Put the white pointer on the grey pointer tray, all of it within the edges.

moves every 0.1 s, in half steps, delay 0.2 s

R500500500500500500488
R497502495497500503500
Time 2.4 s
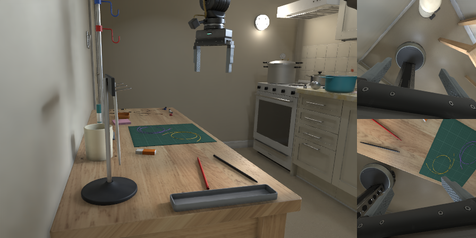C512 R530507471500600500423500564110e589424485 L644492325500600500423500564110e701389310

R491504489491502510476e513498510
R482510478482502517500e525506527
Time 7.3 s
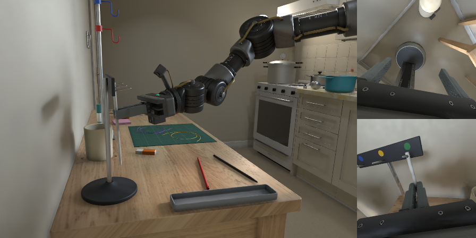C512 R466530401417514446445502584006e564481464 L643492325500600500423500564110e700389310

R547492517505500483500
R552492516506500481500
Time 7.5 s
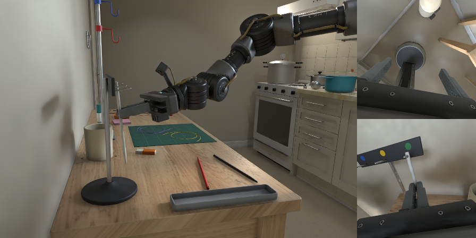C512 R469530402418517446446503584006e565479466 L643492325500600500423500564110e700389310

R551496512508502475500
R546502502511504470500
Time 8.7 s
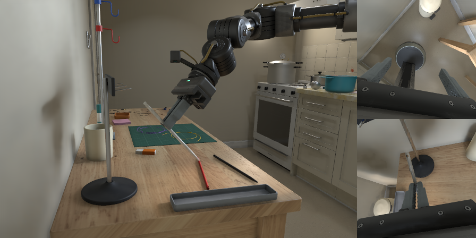C512 R496537396443574465458511590006e568469473 L644492325500600500423500564110e700389310

R550538455518506462500
R550540453519508460500
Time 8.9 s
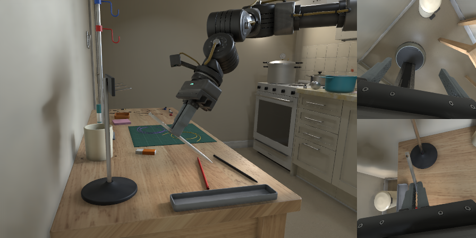C512 R501540392452583470461511592006e564468467 L644492325500600500423500564110e700389310

R548542454519508460500
R545540457518506462500
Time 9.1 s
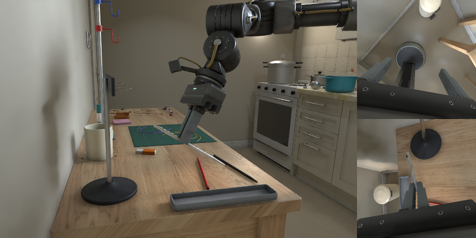C512 R506544388462590476464510593006e561468459 L644492325500600500423500564110e700389310

R542540461518506462500
R540540464520506462500
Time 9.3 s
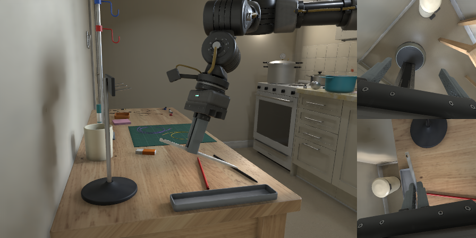C512 R510548383474595483468508594006e557468449 L644492325500600500423500564110e700389310

R539540470520506464500e487500387
R534536477519506466500e495498389
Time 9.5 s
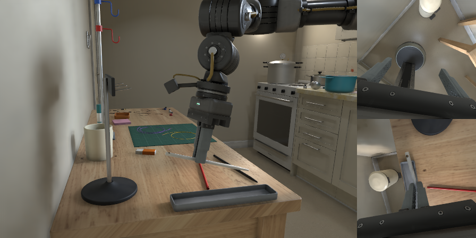C512 R514552380486598489471507595006e555468440 L644492325500600500423500564110e700389310

R524524484515506473500e499496408
R515516492510504480500
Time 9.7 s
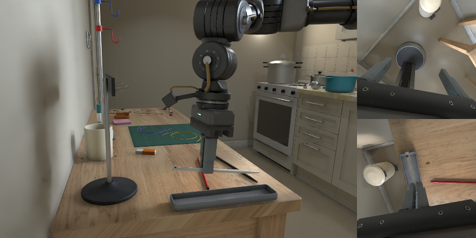C512 R518556377497600496473503596006e554469429 L643492325500600500423500564110e700389310

R507506498
R502502501503500497500
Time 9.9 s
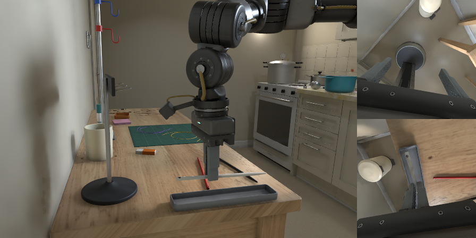C512 R520558376506600501475501597006e554469419 L644492325500600500423500564110e701389310

hold
hold
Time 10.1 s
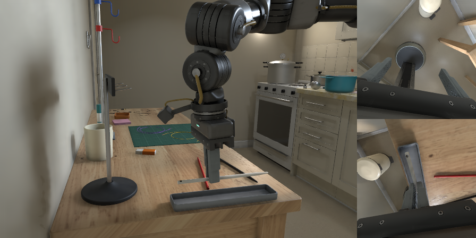C512 R520559376509600502476500597006e554469415 L644492325500600500423500564110e700389310

hold
R503518499499502502500
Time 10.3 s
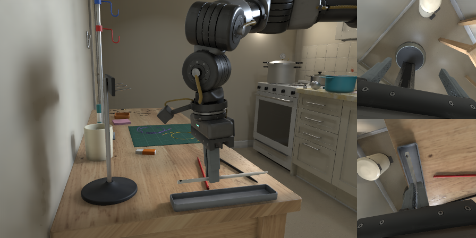C512 R520559376509600502476500597006e554469414 L644492325500600500423500564110e700389310

R503538497e501512496
R503550499499502502500e504516495
